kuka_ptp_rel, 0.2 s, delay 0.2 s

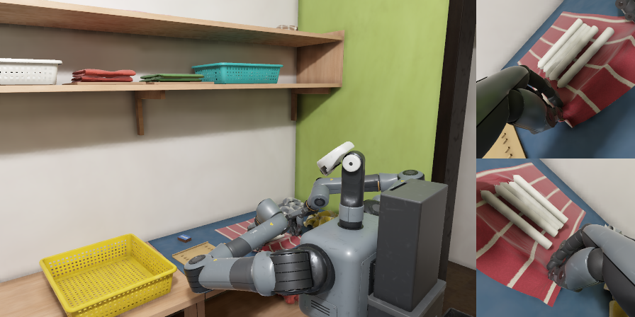R joints 116 117 -119 128 -105 51 -137, 464 -308 33, 1 0 -100, 100 -7 1, 0, tips 17 48 122, 25 58 124, 6 48 124, -13 47 121. L joints 66 30 -63 120 40 -91 71, 488 -100 34, 0 0 -100, -93 37 0, 0, tips 19 -51 120, 25 -66 124, 6 -47 124, -13 -53 121. Torso joints 464. Base. Camera -389 834 663, 72 -67 -20, -69 -73 -2

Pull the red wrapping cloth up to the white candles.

; hold
